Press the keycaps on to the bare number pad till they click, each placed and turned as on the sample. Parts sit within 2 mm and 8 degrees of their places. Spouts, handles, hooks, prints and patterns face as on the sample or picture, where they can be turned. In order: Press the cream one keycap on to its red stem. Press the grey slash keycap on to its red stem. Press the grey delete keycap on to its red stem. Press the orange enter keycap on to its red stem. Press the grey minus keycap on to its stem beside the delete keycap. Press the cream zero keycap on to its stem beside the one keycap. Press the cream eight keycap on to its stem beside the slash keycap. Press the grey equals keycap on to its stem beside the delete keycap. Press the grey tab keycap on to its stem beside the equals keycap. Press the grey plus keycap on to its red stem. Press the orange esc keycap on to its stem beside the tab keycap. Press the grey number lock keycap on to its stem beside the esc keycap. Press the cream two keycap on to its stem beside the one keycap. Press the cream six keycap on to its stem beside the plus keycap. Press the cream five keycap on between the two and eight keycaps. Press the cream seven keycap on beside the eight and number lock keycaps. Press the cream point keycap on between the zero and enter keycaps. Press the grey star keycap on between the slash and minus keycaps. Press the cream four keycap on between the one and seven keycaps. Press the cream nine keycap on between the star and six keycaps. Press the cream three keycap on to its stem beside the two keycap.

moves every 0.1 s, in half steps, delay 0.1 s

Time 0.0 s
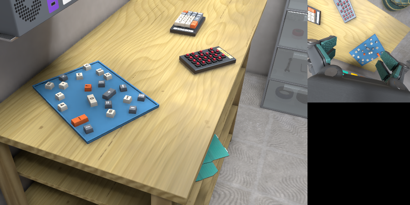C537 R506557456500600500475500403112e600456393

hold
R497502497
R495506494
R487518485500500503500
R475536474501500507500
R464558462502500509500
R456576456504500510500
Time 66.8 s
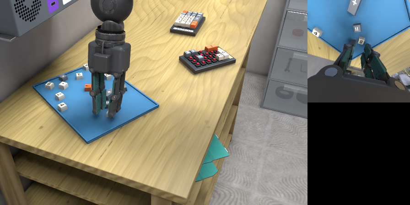C537 R478625410492597476595500469025e578497432

R501510499
hold
R499500499
R499500499500500500485
hold
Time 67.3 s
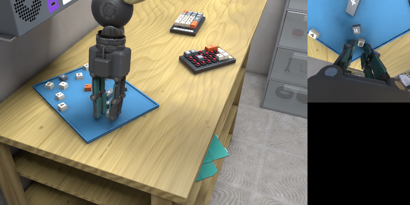C537 R478628410492597476595500469025e578498432

hold
hold
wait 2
R501486499500500500490
R503472500
R507464505500502500500
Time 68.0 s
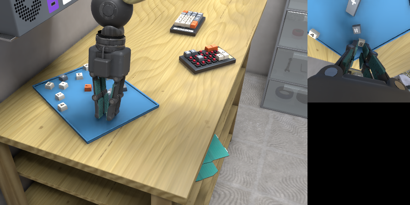C537 R478628410492597475595500469016e578497432

R515464514500506500500
R533468535499512499500
R555478556499520499500
R573488577500528500500
R584496586500532500500
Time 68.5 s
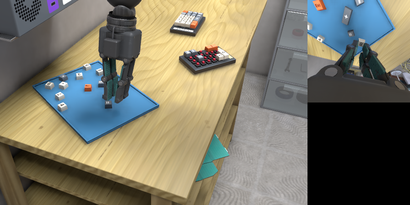C537 R485619418490597476592500461015e588491435

R588500588501532499500
R589502592501532499500
R589500592500534497500
R589500592500534497500
R588500593501532499500
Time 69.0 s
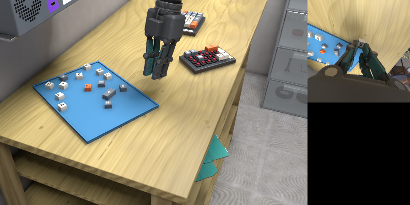C537 R508619442483596480576500435015e610485443

R588500593501532499500
R586500592501534499500
R585500587501532499500
R569502572501526499500
R551502554501518499500
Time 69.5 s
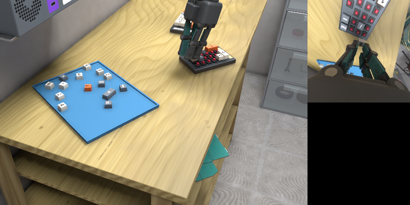C537 R532619466477596486552500415015e630481448

R528504531501510499500
R511504512501504499500
R501502501501502499500
R500502500
hold
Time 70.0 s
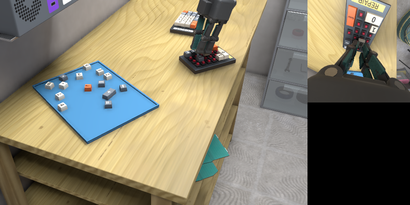C537 R540620474477597489544500410015e634481448

hold
hold
hold
R500500497
R499504496
R500508497
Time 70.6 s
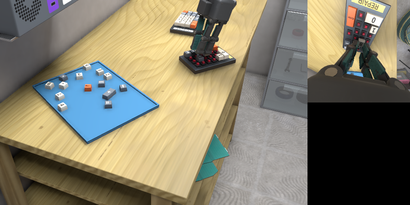C537 R540621474477597489544500410015e634481448

R499512499
R499512499
R500508500
R501504499
R500502497500500500510
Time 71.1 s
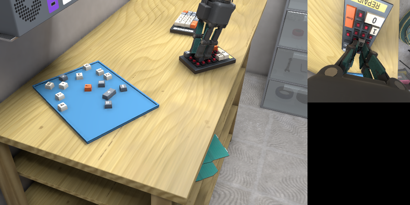C537 R540623474477597489544500410015e632482449

R499500499500500500506
hold
hold
hold
hold
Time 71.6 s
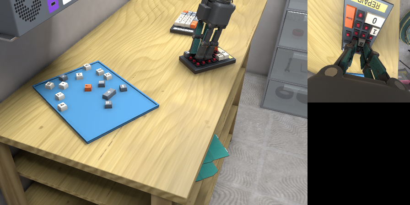C537 R539624474477597489544500410021e632482449

R500494497
R497488497
R496488496
R496496496
R497500497
hold
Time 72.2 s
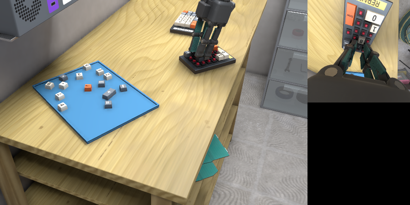C537 R539622473477597489544500410021e632481449

R500498500500500500479
hold
hold
hold
hold
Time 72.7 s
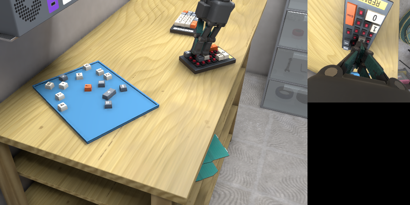C537 R539622474477597489544500410000e632482449

R500506497
R500512497
R499518499
R499524499
R497532500
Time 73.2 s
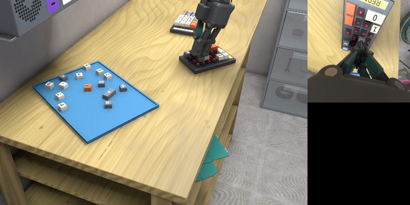C537 R539623473477597489544500410000e631482449

R496536498
R497538500
hold
hold
R500516500
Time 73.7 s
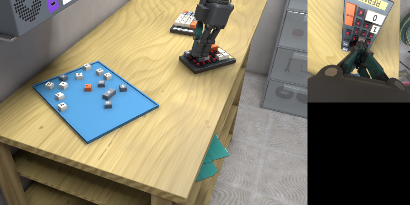C537 R539624473479597491544501410000e629482448

R500498500
R500488500
R496482496500498503519
R484478482500490500500
R465480467500480500500
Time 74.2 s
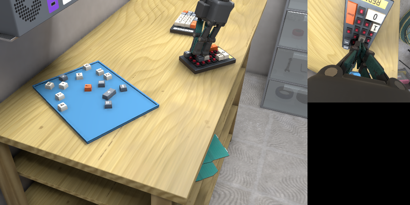C537 R538621473477597488545500411012e632481448

R442490450500468500500
R425494436500458500500
R415498423500454500500
R413498420500452500500
R413498420500450500500
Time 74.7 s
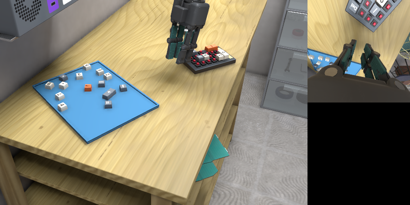C537 R520619457483597481573500432025e623485449

R413498422499450501500
R413500422499450501500
R413502422500450503500
R413504422500450503500
R414508424500450500500
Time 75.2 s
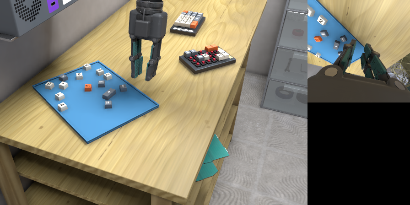C537 R496619436493597475596500472025e602494447

R421516429500454500500
R429520435499458501500
R449516452500470503500
R471512470500482503500
R488508484
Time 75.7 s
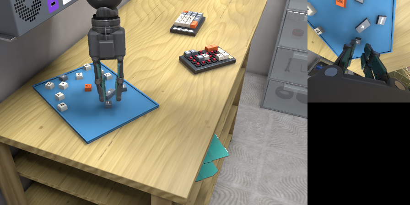C537 R478624420503597475600499509025e581504440

R498506491500498500500
R500504497500500500500
hold
hold
hold
R501506499
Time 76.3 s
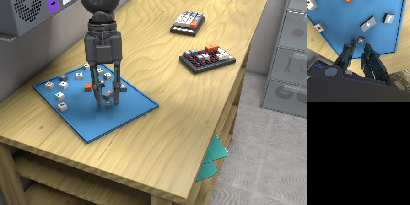C537 R477625419503597474599500511025e578505439

R499512499
R499514499
R499514499
hold
R500504500
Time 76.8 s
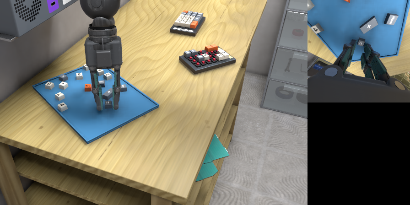C537 R477628419503597474599500511025e577507439

R500500500500502500485
hold
R501498499500500500500
hold
hold
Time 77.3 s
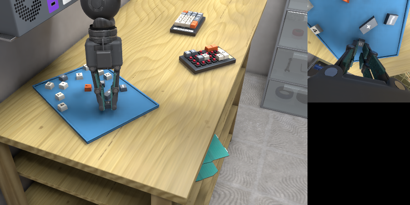C537 R477628419503597474599500510015e577507439

R499500499
R499500499500500500490
hold
hold
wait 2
R501486499
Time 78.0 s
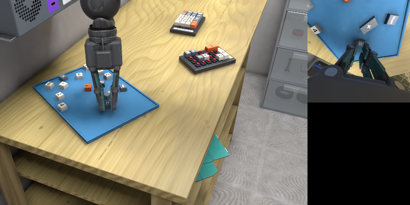C537 R477628419503597474599500510015e577507439

R503472500
R507462505
R515462514500498500500
R539470535500492500500
R562480558500488500500
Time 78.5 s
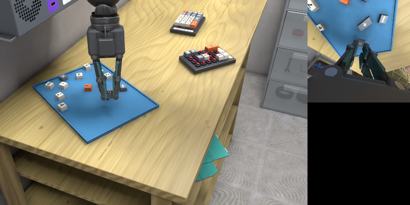C537 R479621421503597474599500511015e581504440

R582490577500486500500
R592496586499484499500
R596500591500482497500
R596500591501482499500
R596500591501482499500
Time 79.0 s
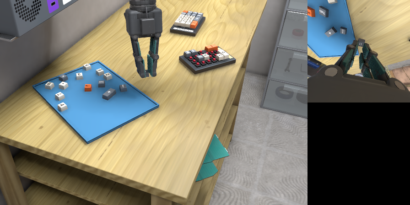C537 R503619443506597475597500525015e601503453

R596500591501482499500
R596502591501482499500
R592502586501484499500
R575502573500486497500
R555502553500488497500
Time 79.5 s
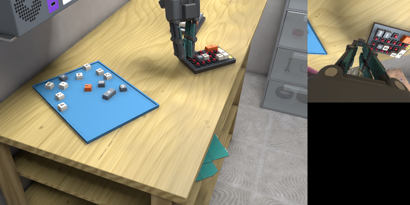C537 R528619467509597476592501540015e626506465

R531502529
R513502512
R503502503
R499502499
hold
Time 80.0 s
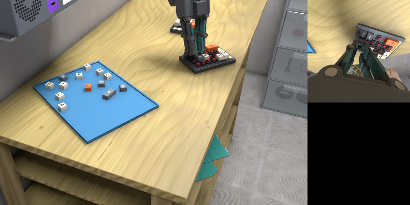C537 R534620472511596476590500543015e633509468

R499500499
hold
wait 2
R501500499
R502502496
R500506497
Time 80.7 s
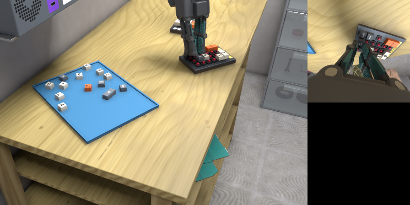C537 R534621472511596476590500543015e633509468

R500510497
R500510497
R501506499
R500502500
R499500499501498501510
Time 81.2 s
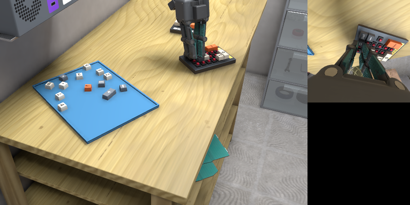C537 R534623472511596476590500543015e632509468

R499500499500498500506
R501498499500500500500
hold
hold
hold
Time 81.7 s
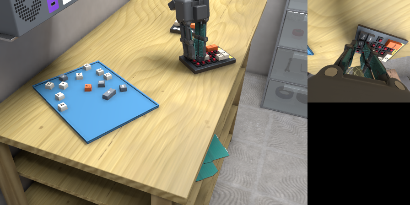C537 R534623472511597477590500544021e632510468

R500496497
R500492494
R503494492
R503498492
hold
hold
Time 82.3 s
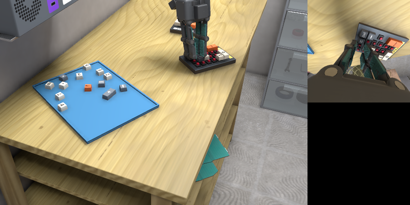C537 R534622471511597477590500544021e633509468

R501498499500500500479
hold
hold
hold
R499500499
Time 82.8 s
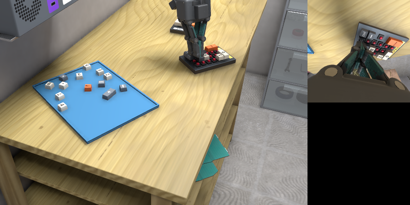C537 R535622471511597477590500544000e633509468

R499506499
R500512497
R500518497
R502524496
R503532497
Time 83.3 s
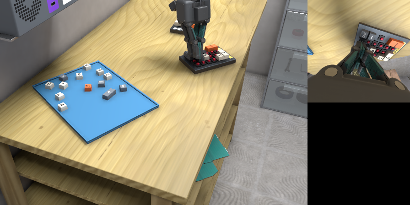C537 R534623471511597477590500544000e632509468

R503536497e494520508
R503536497e494522508
R503536497e494520508
Re492522509
hold
R503532497
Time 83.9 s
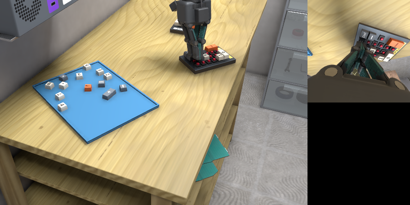C537 R535624471510597479590500544000e633509468

R501516499
R500498500
R500488500
R496482496499504499519
R482478489500516500500
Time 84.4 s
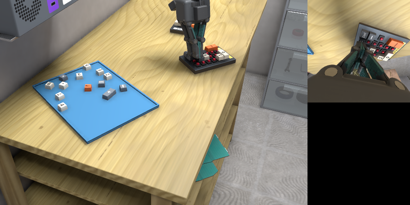C537 R534622471511597476590500544000e633510468

R463480479500530500500
R438488469500550500500
R417494461500568500500
R405496459500576500500
R401496457500580500500
